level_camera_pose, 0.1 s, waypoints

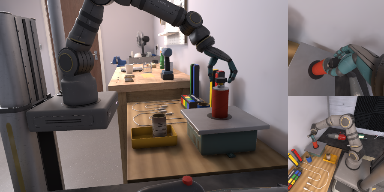R 260 126 706, -2 100 0, 91 2 -42, 45, tips 12 11 104, 18 68 106, 3 69 105. Base. Camera 365, -1 24 97, 100 5 0
R565531427498600500591502458045t500500500i500500500m500500500 B500500500

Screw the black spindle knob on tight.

R565531426499600500599501516046i500501500 B500499500
